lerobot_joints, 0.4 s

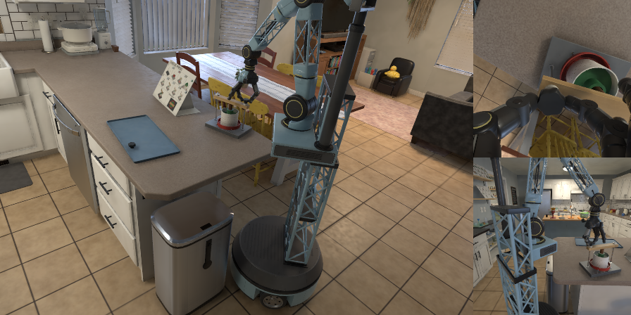R joints 29 3 -14 137 0 39 -32, 350 -275 239, 0 -1 -100, 98 -20 0, 31, tips 0 -30 176, 30 95 176, 0 24 178, -30 98 175. Torso joints 629. Base. Camera 248 1515 923, 6 -85 -52, -99 -13 10
{"j1.pos": 28.9, "j2.pos": 3.3, "j3.pos": -14.4, "j4.pos": 137.3, "j5.pos": 0.5, "j6.pos": 39.0, "j7.pos": -32.2, "grip.pos": 20, "thumb_x.pos": 0.0, "thumb_y.pos": -29.8, "thumb_z.pos": 175.8, "index_x.pos": 30.3, "index_y.pos": 95.3, "index_z.pos": 176.1, "middle_x.pos": 0.0, "middle_y.pos": 24.5, "middle_z.pos": 177.5, "ring_x.pos": -30.3, "ring_y.pos": 98.0, "ring_z.pos": 175.0, "t1.pos": 628.5, "forward.pos": 0.0, "left.pos": 0.0, "turn_left.pos": 0.0}

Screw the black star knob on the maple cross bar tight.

{"j1.pos": 26.9, "j2.pos": 3.3, "j3.pos": -16.3, "j4.pos": 137.5, "j5.pos": 1.2, "j6.pos": 38.7, "j7.pos": 4.7, "grip.pos": 11, "thumb_x.pos": 0.0, "thumb_y.pos": -15.1, "thumb_z.pos": 171.6, "index_x.pos": 30.3, "index_y.pos": 94.8, "index_z.pos": 176.4, "middle_x.pos": 0.0, "middle_y.pos": 6.7, "middle_z.pos": 171.4, "ring_x.pos": -30.3, "ring_y.pos": 94.0, "ring_z.pos": 176.0, "t1.pos": 628.5, "forward.pos": 0.1, "left.pos": 0.0, "turn_left.pos": 0.0}
